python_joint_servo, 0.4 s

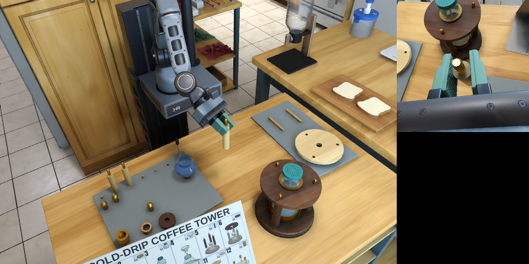R joints 16 16 114 99 29 61, 599 -58 1163, 82 27 -50, 31 -95 0, 21. Torso joints 592. Base. Camera 1201 -455 1837, -65 32 -69, 50 86 -7
arm.servo_j([0.277, 0.274, 1.997, 1.722, 0.513, 1.071])
arm.gripper.move(0.021)
torso.move(0.592)
base.move(0.000, 0.000, 0.000)

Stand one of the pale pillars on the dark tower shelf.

arm.servo_j([0.114, 0.439, 1.695, 1.554, 0.371, 1.363])
arm.gripper.move(0.001)
